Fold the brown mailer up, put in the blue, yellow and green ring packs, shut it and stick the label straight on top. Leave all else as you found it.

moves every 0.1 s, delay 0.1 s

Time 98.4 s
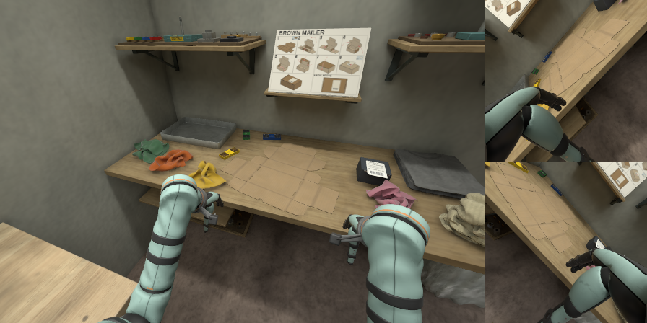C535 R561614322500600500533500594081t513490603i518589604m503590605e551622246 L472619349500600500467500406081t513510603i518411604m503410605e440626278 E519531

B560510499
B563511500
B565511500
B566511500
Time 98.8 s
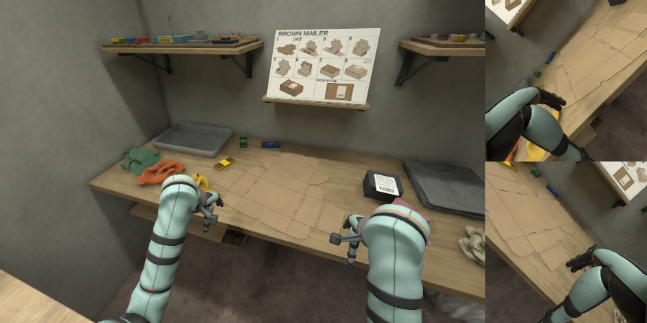C535 R561614322500600500533500594081t513490603i518589604m503590605e551622245 L472619349500600500467500406081t513510603i518411604m503410605e440626277 E519531

B564511500
B561511499
B557510499
B551509500
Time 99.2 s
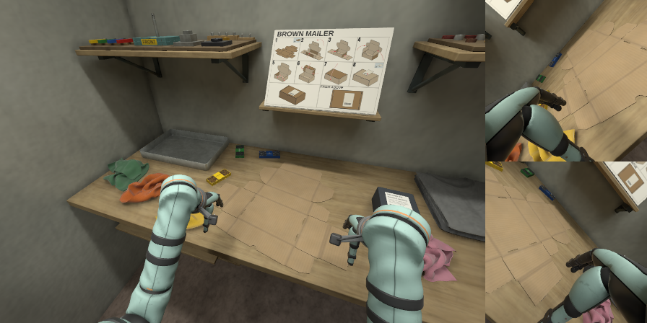C535 R561614321500600500533500594081t513490603i518589604m503590605e550621244 L472619348500600500467500406081t513510603i518411604m503410605e440626276 E519531

B545508500
B538506500
B530505500
B521504500
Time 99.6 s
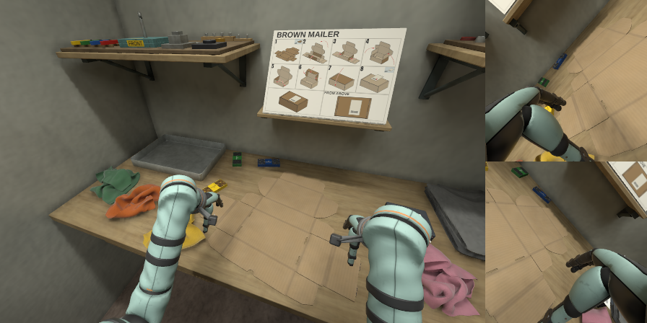C535 R561614321500600499533500594081t513490603i518589604m503590605e550621245 L471619347500600500467500406081t513510603i518411604m503410605e440626276 E519531

B511502500
hold
hold
hold
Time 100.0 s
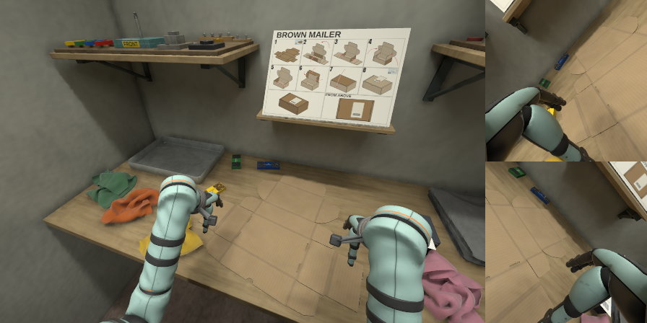C535 R561614321500600500533500594081t513490603i518589604m503590605e550622247 L471619347500600500467500406081t513510603i518411604m503410605e440626278 E519531

hold
hold
hold
hold
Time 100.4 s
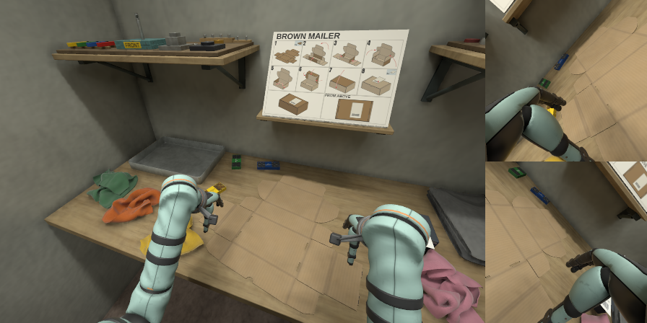C535 R561614322500600500533500594081t513490603i518589604m503590605e551621248 L472619348500600500467500406081t513510603i518411604m503410605e440626280 E519531

hold
L500498498
R500502499e518504501 L500502499e504504500
R501509500e537509501 L500508500e509510499
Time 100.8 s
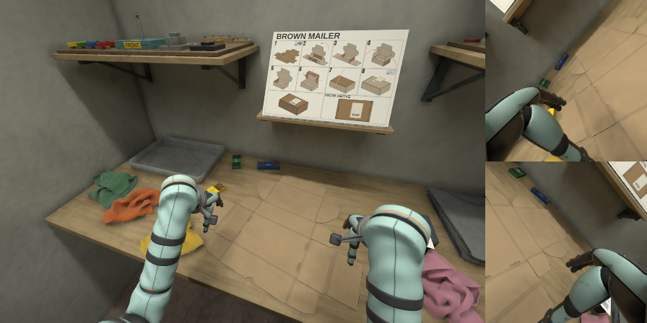C535 R561614321500600500533500594081t513490603i518589604m503590605e551621248 L472619348500600500467500406081t513510603i518411604m503410605e440626280 E519531

R502514500e544512502 L501513500e513516499
R501513500e546510504 L501514499e516518499
R500511499e547504506 L501511499e518516499
R500505498e537499505 L500505499e520510499
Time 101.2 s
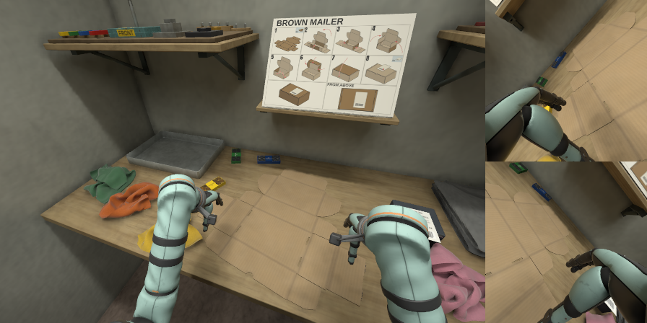C536 R560614319501600500533500594081t513490603i518589604m503590605e568619246 L471619345500600500467500406081t513510603i518411604m503410605e444625276 E519531

Re518497503 Le518503498
hold
L499498498
hold
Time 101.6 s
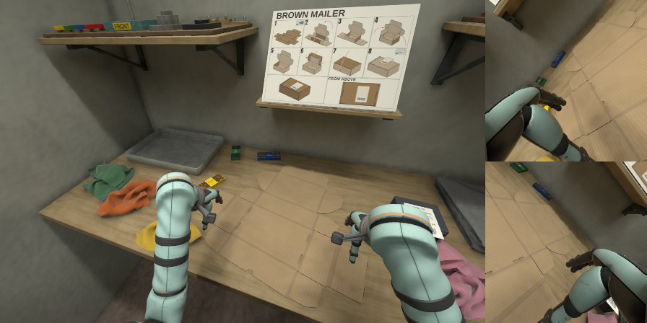C536 R560612318500600500533500594081t513490603i518589604m503590605e577617246 L470618345500600500467500406081t513510603i518411604m503410605e451626274 E519531

hold
E497504
E483523
E463549
